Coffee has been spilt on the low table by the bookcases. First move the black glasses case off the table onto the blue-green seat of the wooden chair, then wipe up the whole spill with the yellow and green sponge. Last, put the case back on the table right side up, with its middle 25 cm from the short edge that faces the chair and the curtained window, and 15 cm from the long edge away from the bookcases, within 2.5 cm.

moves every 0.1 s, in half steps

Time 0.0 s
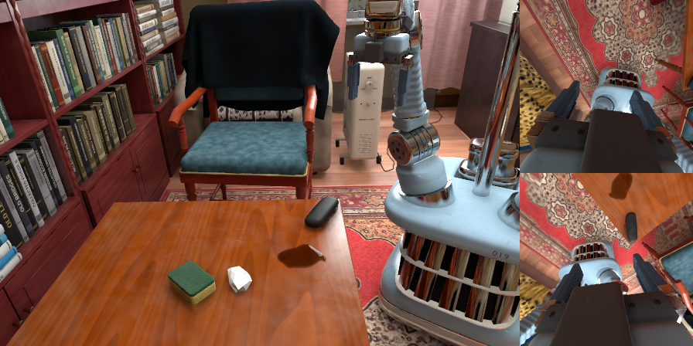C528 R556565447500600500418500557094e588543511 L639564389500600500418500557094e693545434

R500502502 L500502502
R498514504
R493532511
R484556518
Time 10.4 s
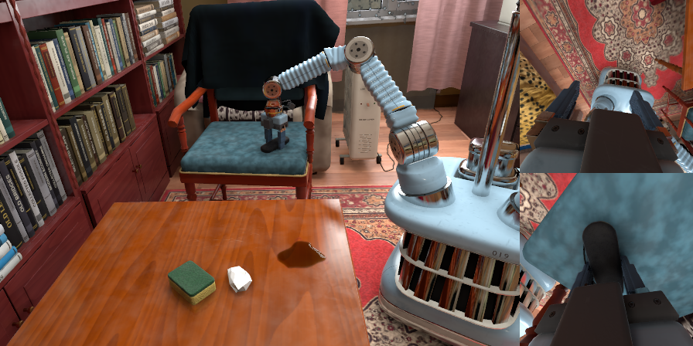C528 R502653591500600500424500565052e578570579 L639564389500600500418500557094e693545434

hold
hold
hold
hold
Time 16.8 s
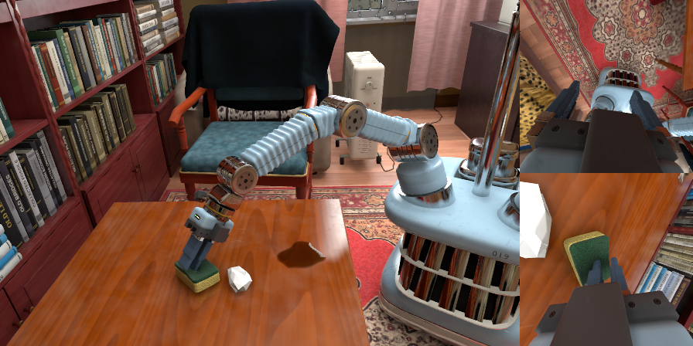C528 R449643415449577463447437443018e545585480 L639564389500600500418500557094e693545434

R520508586521500473500
R520510586521500473500
R520508586521500471500
R520510586521500471500
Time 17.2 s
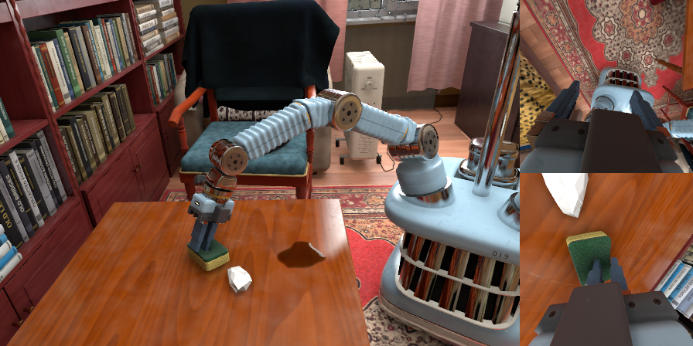C528 R453644431464590474437456436018e543583487 L639564389500600500418500557094e693545434

R520510586523500471500
R523510588523500471500
R523510588521500471500
R522508586521500473500
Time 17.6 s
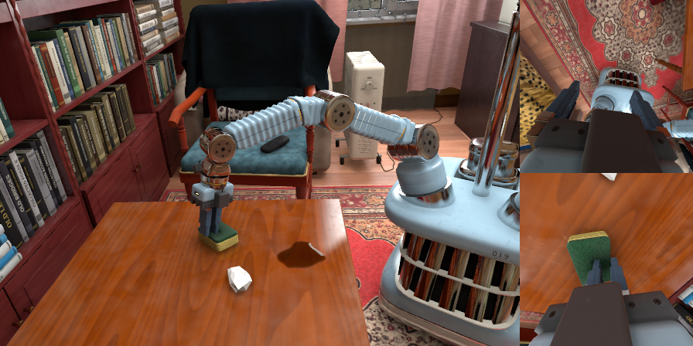C528 R457645448482597486431478431018e539585491 L639564389500600500418500557094e693545434

R520508582519500476500
R518508570516500480500
R514506553510500487503
R510496533507500493500
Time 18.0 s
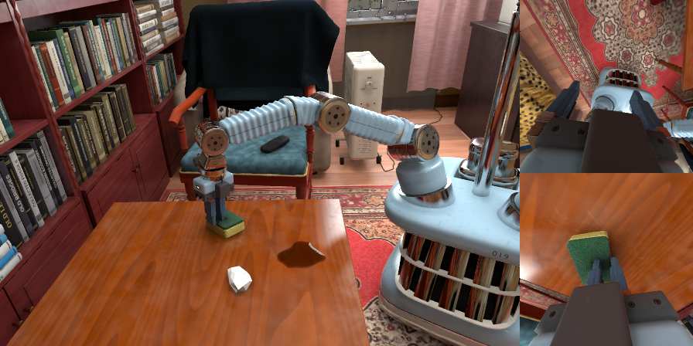C528 R459645460494600495429492430021e537587494 L639564389500600500418500557094e693545434

R510486519505500495540
R518482518505500495540
R525482521505500493540
R529484523505500493540
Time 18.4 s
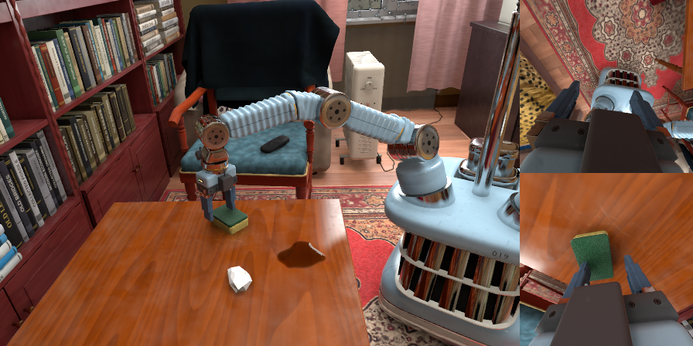C528 R463642464498600498429497430071e538584495 L639564389500600500418500557094e693545434

R527492521505500493530
R516496514
hold
R502500502
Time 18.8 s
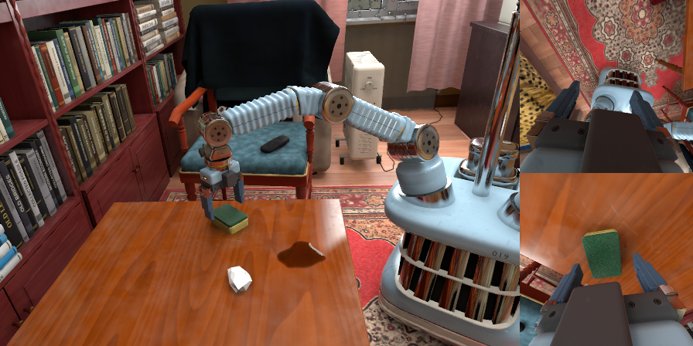C528 R465641466500600500429500430094e540581496 L639564389500600500418500557094e693545434

hold
hold
R506510501500502500500
R510524501500506500496
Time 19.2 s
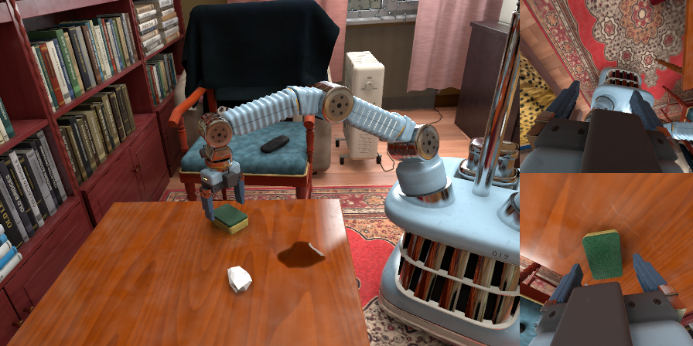C528 R466642466500600500428500431094e540580496 L639564389500600500418500557094e693545434

R512536501500506500500
R510542499500504500497
R506536499
R502526500
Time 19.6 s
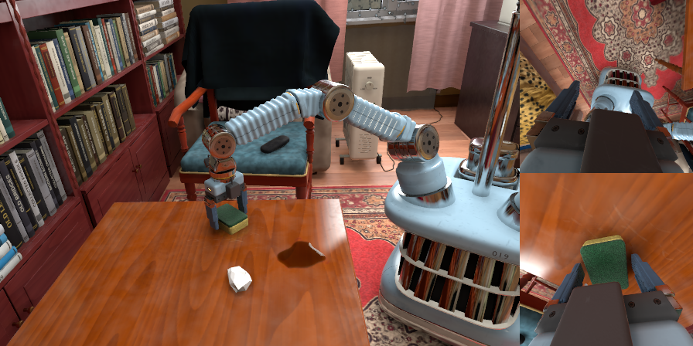C528 R467650466500600500426500432089e540580497 L639564389500600500418500557094e693545434

R502514500
hold
hold
hold
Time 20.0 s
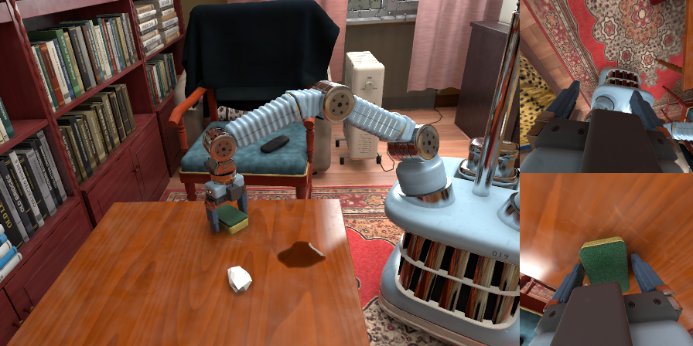C528 R467651466500600500426500432089e540580496 L639564389500600500418500557094e693545434

R500500502500500500460
R500500502500500500460
R502500500500500500460
R502500500500500500466
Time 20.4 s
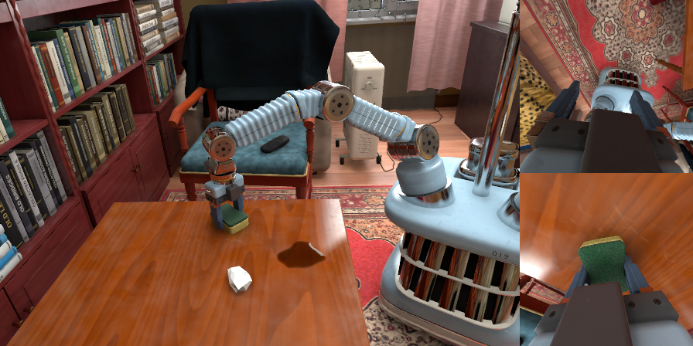C528 R467651466500600500426501432053e540580496 L639564389500600500418500557094e693545434

hold
hold
hold
hold
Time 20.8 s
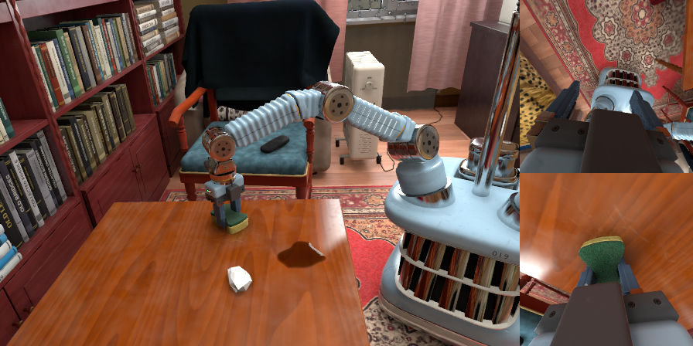C528 R467651466501600500426501432041e540580496 L639564389500600500418500557094e693545434

hold
hold
hold
R507486493
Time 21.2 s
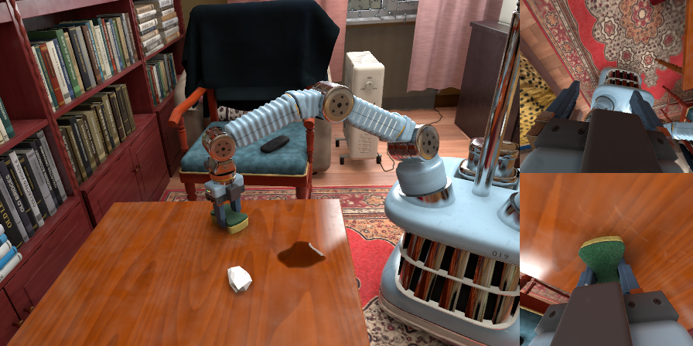C528 R467651466501600500426501432041e540580496 L639564389500600500418500557094e693545434

R514470484
R526456469
R537454455
R549464438e531474472
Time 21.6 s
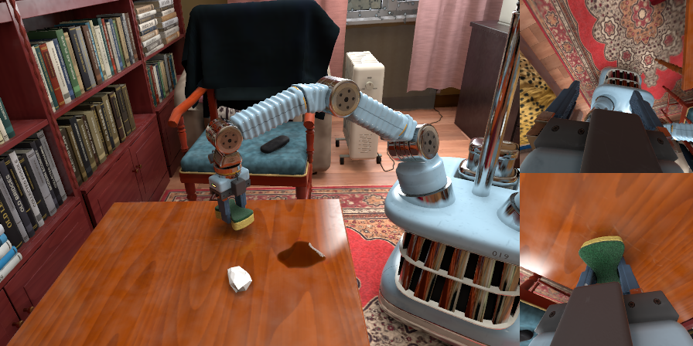C528 R472643460500600500426500432041e543576495 L639564389500600500418500557094e693545434

R560482426e534476466
R565496418
R567500418
R566502416
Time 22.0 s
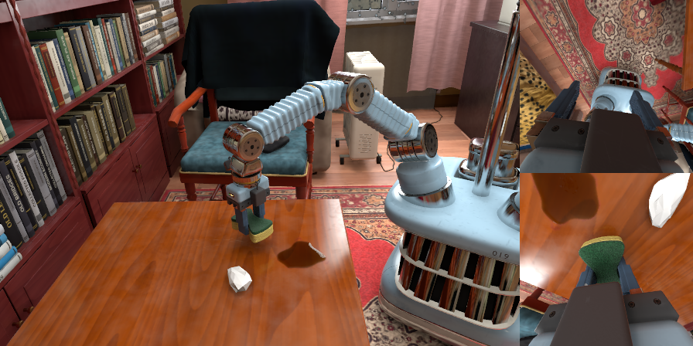C528 R486641442500600500426501432041e550572488 L639564389500600500418500557094e693545434

R563508420
R556520429
R549532438
R539538453
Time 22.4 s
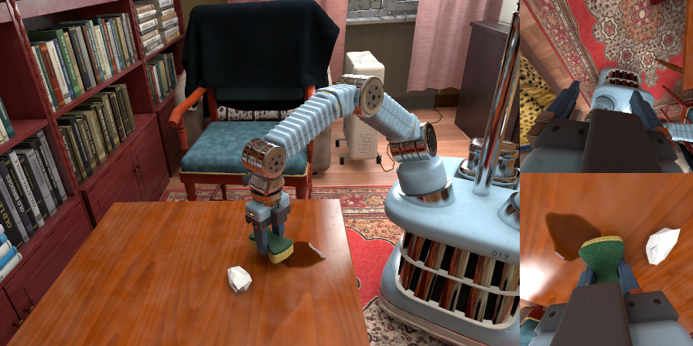C528 R497645427500600501426501432041e554572481 L639564389500600500418500557094e693545434

R532542462
R519534478
R511526489
hold
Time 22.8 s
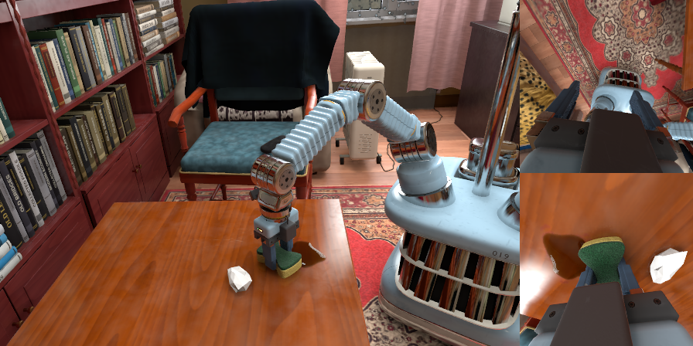C528 R500651423500600500426500432041e555574478 L639564389500600500418500557094e693545434

R504508500
hold
R502506500
hold
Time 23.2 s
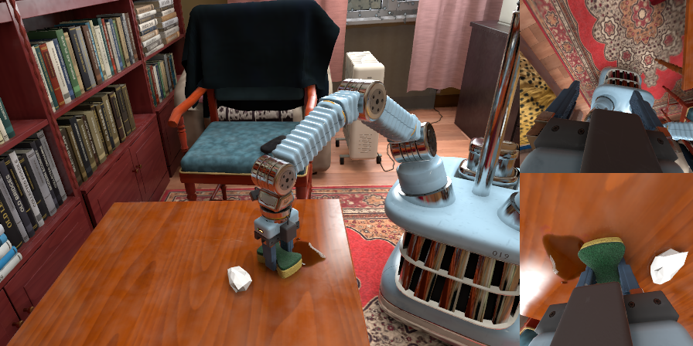C528 R500651423500600501426500432041e555574478 L639564389500600500418500557094e693545434

R509506505
R518506514
R529506525
R538504536
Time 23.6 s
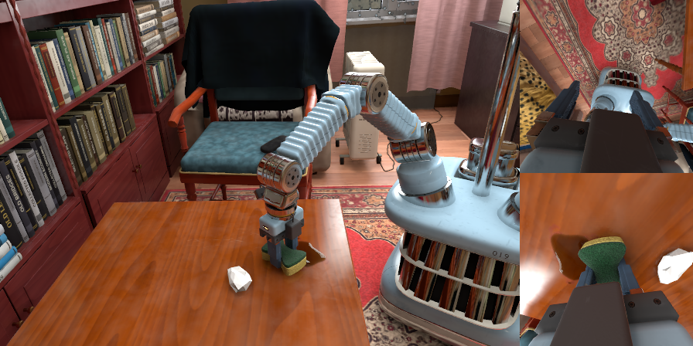C528 R504651426500600500426500432041e557571480 L639564389500600500418500557094e693545434

R543504543
R546504545
R546506545
R545504543e526464531
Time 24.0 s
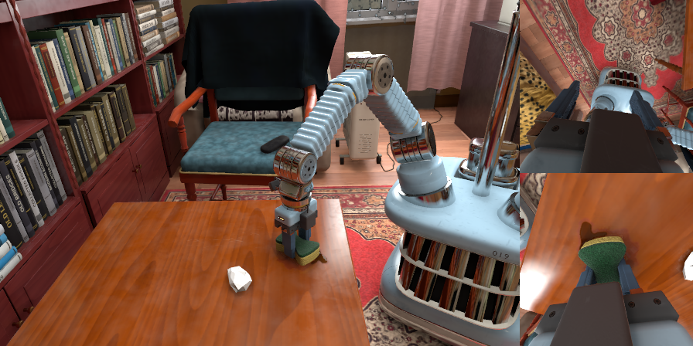C528 R512651434500600500426499432041e561562488 L639564389500600500418500557094e693545434

R545504537e525470527
R545504523
R543504505
R542504483
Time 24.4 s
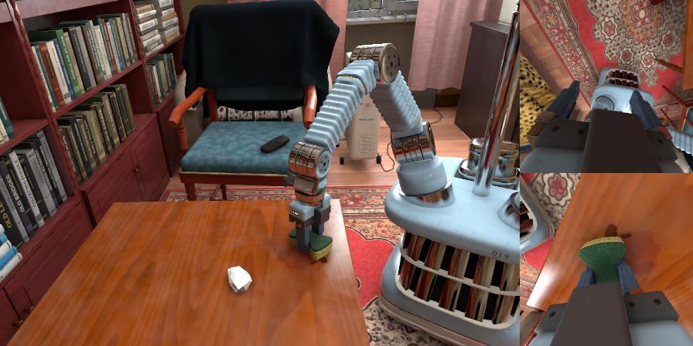C528 R521651437500600500426500433041e566557492 L639564389500600500418500557094e693545434

R530504466
R513506460
R491506459
R473504459
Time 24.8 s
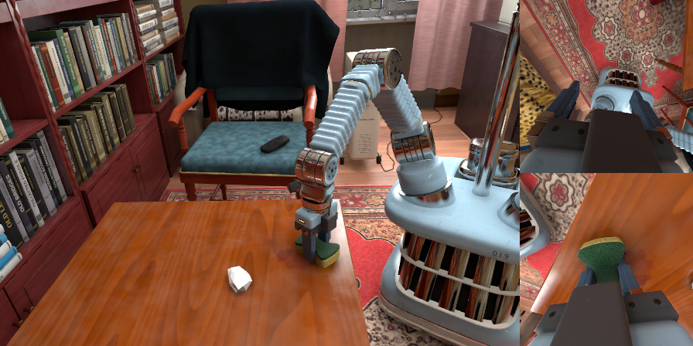C528 R522651429500600501426501432041e566559487 L639564389500600500418500557094e693545434

R461504460
R457506461
R455504461
R453504461
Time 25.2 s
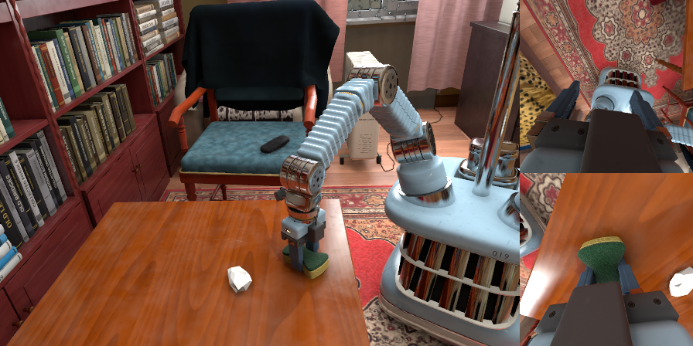C528 R514651421501600501426501432041e562566480 L639564389500600500418500557094e693545434

R458506465
R464504470
R481496474
R499482476
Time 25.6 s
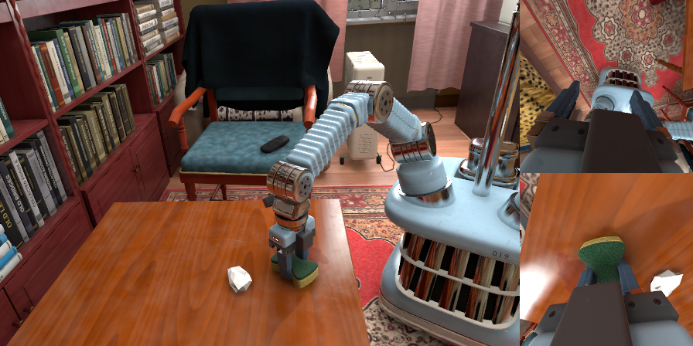C528 R508651415501600501426501432041e559574474 L639564389500600500418500557094e693545434

R519470470
R533464456
R544476444
R551492438
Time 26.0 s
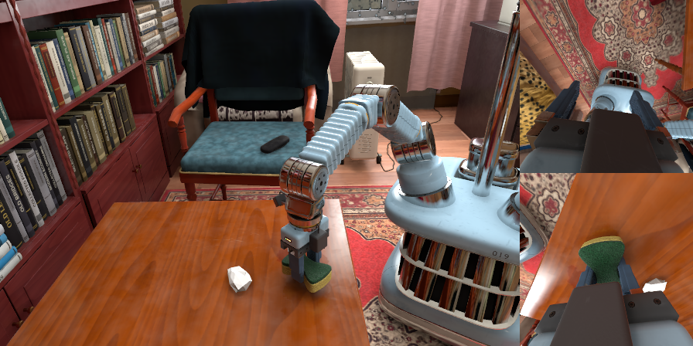C528 R515645405500600501426501432041e562576470 L639564389500600500418500557094e693545434

R548510446
R539526455
R527530471
R516528482
